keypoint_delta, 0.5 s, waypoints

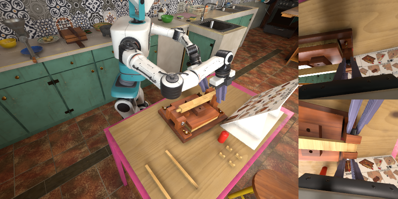R 414 542 592, 27 96 -6, 85 -21 49, 20. L 359 551 693, 35 71 -61, 87 -1 50, 19. Base. Camera 678, 1 68 73, 100 -1 0

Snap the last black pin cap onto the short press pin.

R499500500490503494510498506 L501500500511500507485500493 B500500500
